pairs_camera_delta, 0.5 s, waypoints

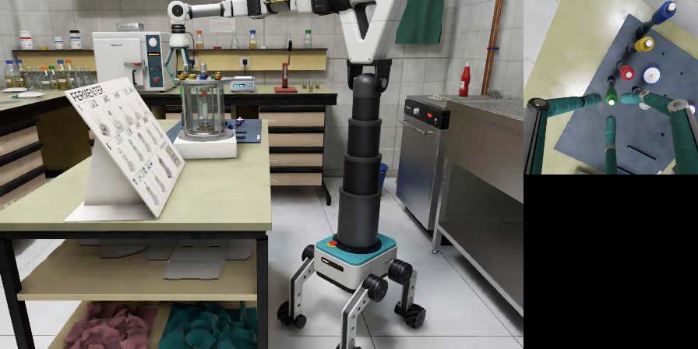R -352 -405 1725, 0 95 30, 100 0 0, 32, tips 0 -23 199, 20 12 200, -19 11 199. Base. Camera 1157, 0 -95 -30

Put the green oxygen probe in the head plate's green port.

position x=+0 y=+39 z=+13 rotation rx=+0.0 ry=+0.0 rz=+0.1 grip=+1 thumb thumb_x=+0 thumb_y=+0 thumb_z=+0 index index_x=+0 index_y=+0 index_z=-1 middle middle_x=+0 middle_y=+0 middle_z=+0
